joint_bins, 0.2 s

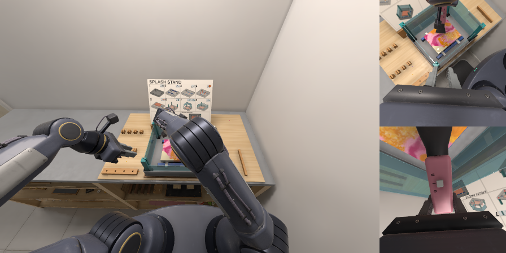R joints -60 62 -35 76 -34 59 -79, 561 7 194, 48 -49 -73, 73 68 1, 44. L joints -19 -23 -17 123 -7 60 -45, 316 231 303, 33 -34 -88, -72 -69 0, 26. Torso joints 577. Base. Head 0 47. Camera 52 2 730, 68 0 -73, 0 -100 0

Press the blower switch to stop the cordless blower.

127 128 128 129 128 128 129 78 128 128 128 128 128 128 128 59 128 128 128 128 128 128
